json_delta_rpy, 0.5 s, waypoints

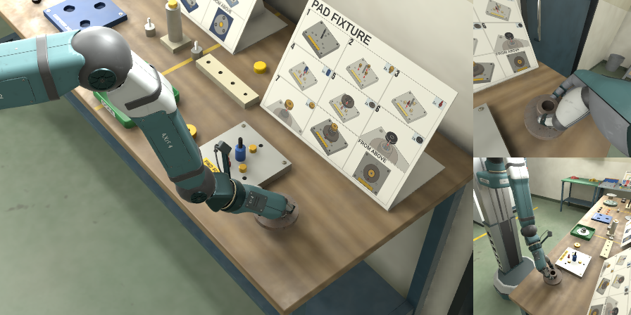R 677 -178 61, 48 32 -82, 55 -83 0, 22, tips 15 21 124, 14 71 125, 7 45 63. Camera 112 -961 1320, 34 56 -75, 85 -52 -1

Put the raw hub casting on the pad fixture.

{"arm": {"position": {"x": 10.1, "y": 84.5, "z": 64.0}, "rotation": {"roll": -0.2, "pitch": 0.0, "yaw": 7.6}, "grip": 0.07, "thumb": {"thumb_x": 4.7, "thumb_y": 40.1, "thumb_z": -16.1}, "index": {"index_x": 8.1, "index_y": -40.7, "index_z": -18.7}, "middle": {"middle_x": 0.0, "middle_y": 0.0, "middle_z": -0.1}}}
